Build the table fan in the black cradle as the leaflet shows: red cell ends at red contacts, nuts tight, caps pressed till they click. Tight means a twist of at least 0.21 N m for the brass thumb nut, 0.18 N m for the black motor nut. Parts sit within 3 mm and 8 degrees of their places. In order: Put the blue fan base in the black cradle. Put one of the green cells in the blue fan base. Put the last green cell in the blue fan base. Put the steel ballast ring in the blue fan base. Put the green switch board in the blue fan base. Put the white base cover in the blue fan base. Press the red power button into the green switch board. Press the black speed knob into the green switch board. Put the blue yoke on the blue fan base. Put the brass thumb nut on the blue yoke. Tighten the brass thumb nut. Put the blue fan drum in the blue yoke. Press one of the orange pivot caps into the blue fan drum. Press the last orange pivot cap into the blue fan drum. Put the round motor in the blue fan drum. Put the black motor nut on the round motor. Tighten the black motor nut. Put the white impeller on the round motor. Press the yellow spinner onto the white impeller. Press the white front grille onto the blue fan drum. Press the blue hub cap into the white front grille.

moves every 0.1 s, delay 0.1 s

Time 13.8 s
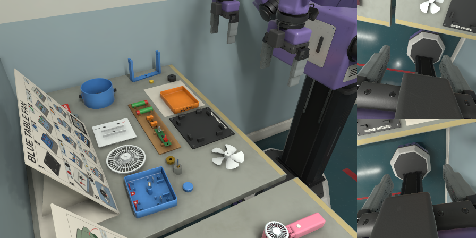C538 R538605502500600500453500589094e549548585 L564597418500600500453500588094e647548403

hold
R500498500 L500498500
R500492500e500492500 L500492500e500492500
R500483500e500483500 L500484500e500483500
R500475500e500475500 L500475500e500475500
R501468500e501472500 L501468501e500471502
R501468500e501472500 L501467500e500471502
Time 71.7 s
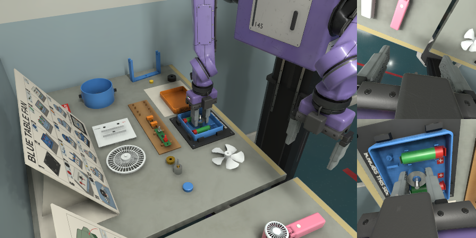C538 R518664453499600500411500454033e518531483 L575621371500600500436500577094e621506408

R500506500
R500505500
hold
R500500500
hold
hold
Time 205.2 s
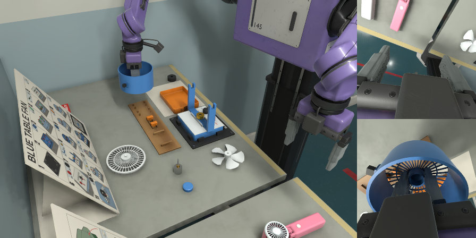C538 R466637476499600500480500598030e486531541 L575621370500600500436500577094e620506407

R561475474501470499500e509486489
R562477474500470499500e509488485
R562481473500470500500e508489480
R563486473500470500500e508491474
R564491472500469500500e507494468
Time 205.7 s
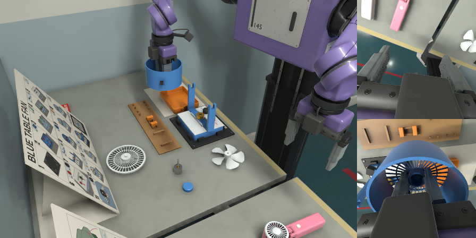C538 R492627465499600500440500580030e490525534 L575621370500600500436500577094e620506407

R561497473500470499500
R557503475500472499500
R545508480500478499500
R532512487500485499500
R518512492500491499500
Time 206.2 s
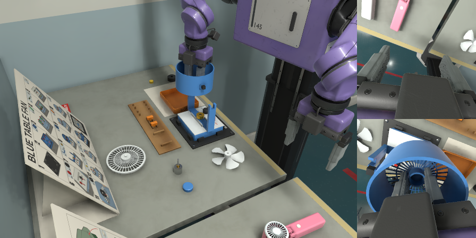C538 R515627455499600500414499551030e494524519 L575621370500600500436500577094e620506407

hold
hold
R501500500
hold
hold
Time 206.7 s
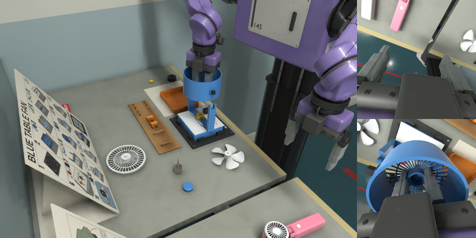C538 R518630454500600500411500546030e494525517 L574621370500600500436500577094e620506407

R501509499e496507496
R501518498
R500523499
R500521499499500500500
R500514500
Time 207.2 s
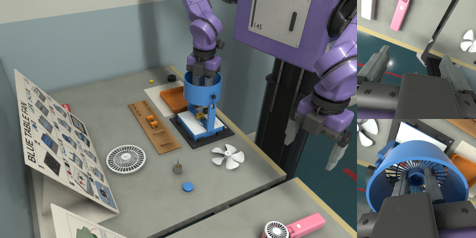C538 R519636453500600500411500546030e492529513 L575621370500600500436500577094e620506407

hold
hold
hold
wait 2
R500501500
R499503501501501499500
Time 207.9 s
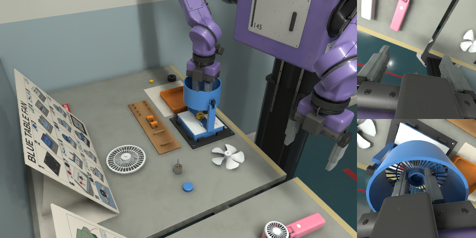C538 R519638453500600500411500546030e492529512 L575621370500600500436500577094e620506407

R499505501
R499506501
R500506500500500500500
R500506500
R500507500
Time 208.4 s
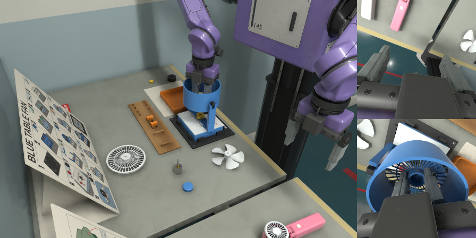C538 R518641454501600500412500547030e492530511 L575621370500600500436500577094e620506407

R500507500
R500507500
R500506500
hold
hold
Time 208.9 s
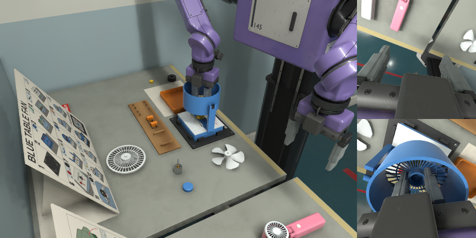C538 R518643454500600500412500547030e492531509 L575621370500600500436500577094e620506407

hold
hold
R500501500499500500512
R500500500
hold
hold
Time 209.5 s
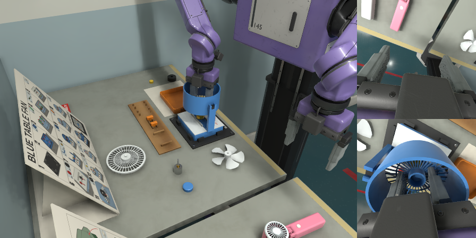C538 R518644454500600500412500547042e492531509 L575621370500600500436500577094e620506407

hold
hold
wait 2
R500484500e499495509
R500469500e501488517
R500457500501499500500e503483523
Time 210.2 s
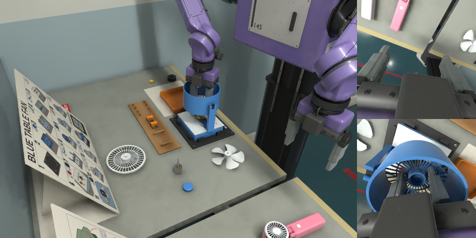C538 R518641453500600499412500547042e492529512 L575621370500600500436500577094e620506407

R501455501e505482523
R501454501e506483523
R497457501500498500500e504486524
R478472505500487500500e492501528
R457489509500474500500e480518532
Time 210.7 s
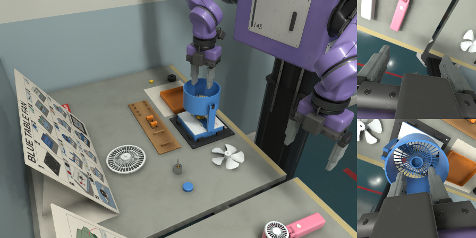C538 R518622454500600500411500545042e493524523 L575621370500600500436500577094e620506407

R441504513501466500500e473530534
R436512515501463500500e474535532
R440523514500465500500
R447533512500469501500
R455545510500473501500
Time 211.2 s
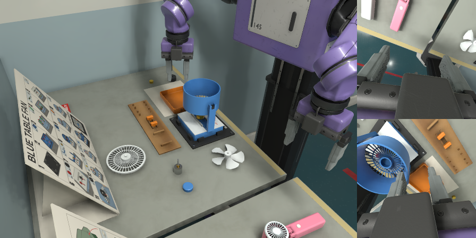C538 R494625458501600500400501499042e482538535 L574621370500600500436500577094e620506407

R460553509500476501500e484539504
R463558508500477501500e486539500
R465557508500479501500e488539498
R470549507500482501500
R477538506500486501500
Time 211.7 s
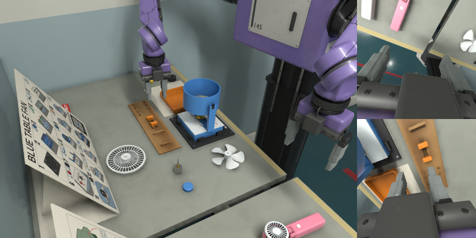C538 R478647462501600501406501465042e477553535 L574621370500600500436500577094e620506407

R486524503
R494512501499496501500
hold
hold
R500500500500500500500
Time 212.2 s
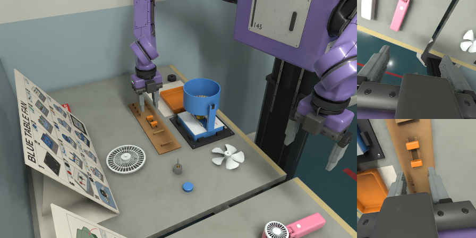C538 R473655463500600500410500456042e476557535 L575621370500600500436500577094e620506407

hold
hold
hold
R500511500500501500496
R500521500
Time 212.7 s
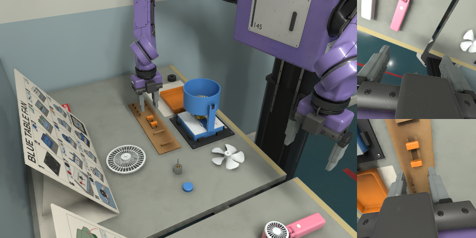C538 R473656463500600500410500456038e476557534 L575621370500600500436500577094e620506407

R500528500500501500500
R499526500
R500518500
hold
R500503500
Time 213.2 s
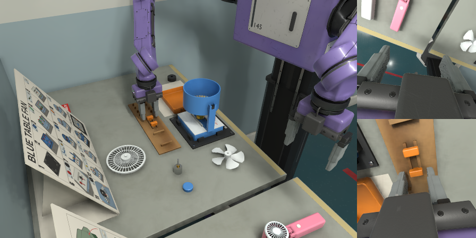C538 R473665463500600500410500457038e475561531 L574621370500600500436500577094e620506407

hold
hold
hold
R500500500500500500462
hold
hold
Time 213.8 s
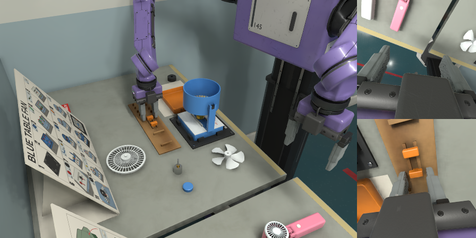C538 R473665463500600500410500457023e475561531 L575621370500600500436500577094e620506407

hold
R500492500e500498506
R500478500e501491509
R507463501e502483515
R520452504
R534447507500500500500
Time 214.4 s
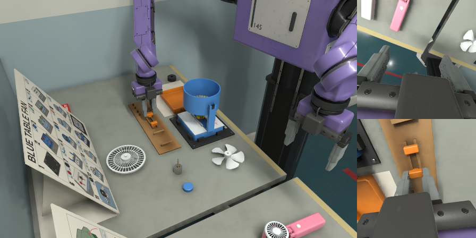C538 R474657463500600500410500457023e476557535 L574621370500600500436500577094e620506407

R542446509
R545445509500499500500e510470519
R545446509501499499500e511471516
R546447509e511473516
R547449510501499499500
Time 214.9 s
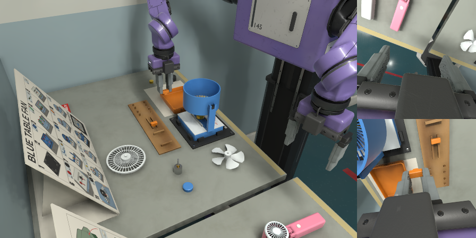C538 R491634466499600499410499456023e480544543 L575621370500600500436500577094e620506407

R547461510
R543480509
R534500507501499499500
R521514504
R511516502
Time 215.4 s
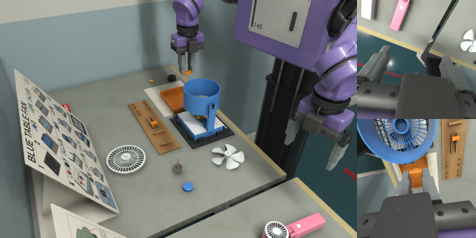C538 R508623470500600500411500455023e483537543 L575621370500600500436500577094e620506407

R504511501
hold
hold
hold
hold
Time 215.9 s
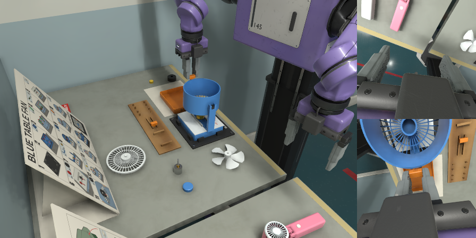C538 R510627471500600500411500455023e483537542 L575621370500600500436500577094e620506407

hold
R500501500500502500500
R500501501500505501500
R501501501500506501500
R501501501500506500500e500500500
